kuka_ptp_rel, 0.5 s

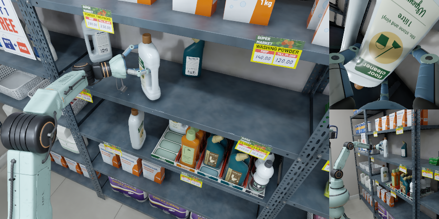R joints -17 22 78 81 -64 -163, 692 -21 546, 71 -71 0, 71 71 0, 101, tips 0 -61 146, 49 31 147, -48 30 147. Torso joints 313. Base. Camera -38 -436 1071, 66 30 -69, 41 -91 0

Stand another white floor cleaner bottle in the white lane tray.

PTP_REL {A1 -0.72, A2 -17.42, A3 26.80, A4 -6.76, A5 3.12, A6 11.50}
GRIP(86.3)
